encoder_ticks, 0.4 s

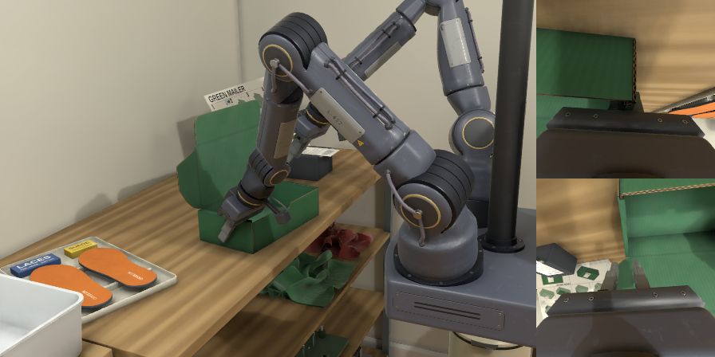R joints -15 20 1 119 -74 32 80, 497 -172 151, 57 -9 -82, 15 99 0, 26. L joints -9 44 4 112 -113 22 104, 542 97 31, 57 -9 -82, 15 99 0, 9. Torso joints 514. Base. Camera -160 1219 578, 44 -84 -30, -89 -45 -4
1881,2271,2056,3400,1208,2411,2958,26,1943,2547,2088,3319,766,2297,3234,9,514,0,0,2048

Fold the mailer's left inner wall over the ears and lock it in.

1882,2272,2057,3397,1213,2412,2952,26,1961,2571,2095,3311,725,2298,3266,9,513,0,0,2048
